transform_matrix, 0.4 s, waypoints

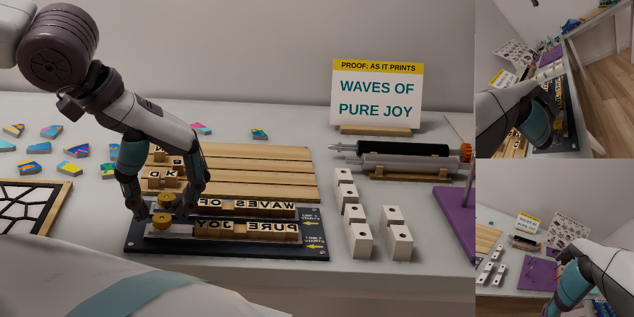R 774 -386 313, 0 0 -100, 100 0 0, 119, tips 21 -14 152, 30 130 154, 6 130 155. L 682 81 57, 1 0 -100, -65 76 0, 33, tips 21 -31 153, 33 -85 154, 9 -85 155. Camera 26 -273 502, 84 32 -45, 37 -93 5
right matrix: 0.000 1.000 0.000 0.774 1.000 0.000 0.000 -0.386 0.000 0.000 -1.000 0.313; gripper: 0.119; thumb: 0.021 -0.014 0.152; index: 0.030 0.130 0.154; middle: 0.006 0.130 0.155
left matrix: -0.764 -0.646 0.008 0.682 -0.646 0.764 0.002 0.081 -0.007 -0.004 -1.000 0.057; gripper: 0.033; thumb: 0.021 -0.031 0.153; index: 0.033 -0.085 0.154; middle: 0.009 -0.085 0.155

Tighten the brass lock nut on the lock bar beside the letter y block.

right matrix: 0.000 1.000 0.001 0.774 1.000 0.000 0.000 -0.386 0.000 0.001 -1.000 0.313
left matrix: -0.763 -0.646 0.007 0.683 -0.646 0.763 0.001 0.082 -0.006 -0.003 -1.000 0.043; index: 0.034 -0.084 0.155; middle: 0.009 -0.085 0.154
